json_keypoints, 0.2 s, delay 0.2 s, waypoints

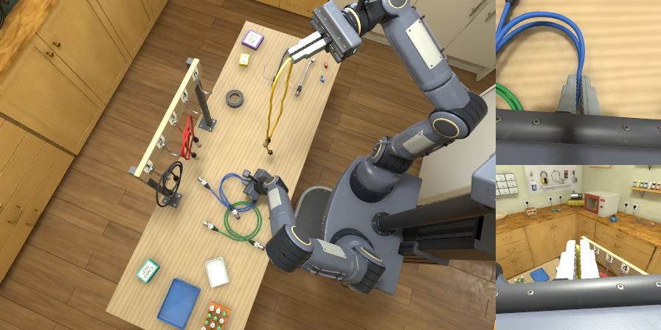R 459 -119 685, 62 78 -9, 78 -61 8, 5. L 519 28 23, 55 -11 -83, -20 -98 0, 5. Base. Camera 403 282 1222, 11 -26 -96, -93 -37 -1
{"right": {"points": [384.9, -212.1, 696.8, 449.5, -111.0, 684.4, 469.0, -126.2, 686.5]}, "left": {"points": [453.6, 41.4, 122.5, 516.8, 15.9, 22.9, 521.8, 40.8, 22.9]}, "base": [0.0, 0.0, 0.000]}

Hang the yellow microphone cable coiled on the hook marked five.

{"right": {"points": [362.4, -214.1, 696.3, 429.1, -114.7, 682.8, 444.9, -127.1, 685.0]}, "left": {"points": [454.4, 43.2, 118.3, 514.1, 2.7, 18.7, 525.7, 55.8, 18.8]}, "base": [-0.2, 0.3, 0.000]}
